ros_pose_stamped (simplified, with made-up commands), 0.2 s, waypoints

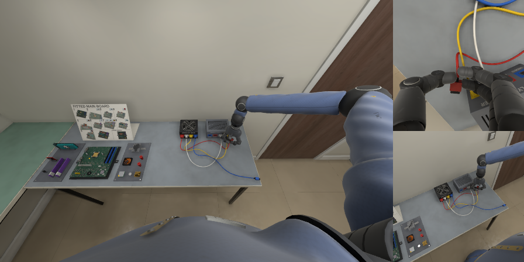R 701 -264 868, 1 0 -100, 54 84 1, 4, tips 0 -15 159, 15 7 158, -15 16 162. Base. Camera 135 -8 1698, 63 0 -77, -1 -100 0
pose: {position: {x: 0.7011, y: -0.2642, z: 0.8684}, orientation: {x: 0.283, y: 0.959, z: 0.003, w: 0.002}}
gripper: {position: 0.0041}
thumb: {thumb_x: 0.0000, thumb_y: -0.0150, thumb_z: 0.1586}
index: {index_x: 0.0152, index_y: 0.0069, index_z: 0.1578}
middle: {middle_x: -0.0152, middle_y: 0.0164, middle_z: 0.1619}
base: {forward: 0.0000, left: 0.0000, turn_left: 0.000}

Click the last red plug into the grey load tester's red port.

pose: {position: {x: 0.6979, y: -0.2228, z: 0.8703}, orientation: {x: 0.158, y: 0.987, z: 0.001, w: -0.003}}
gripper: {position: 0.0000}
thumb: {thumb_x: 0.0000, thumb_y: -0.0063, thumb_z: 0.1537}
index: {index_x: 0.0152, index_y: 0.0057, index_z: 0.1570}
middle: {middle_x: -0.0152, middle_y: 0.0047, middle_z: 0.1564}
base: {forward: 0.0001, left: 0.0000, turn_left: 0.001}
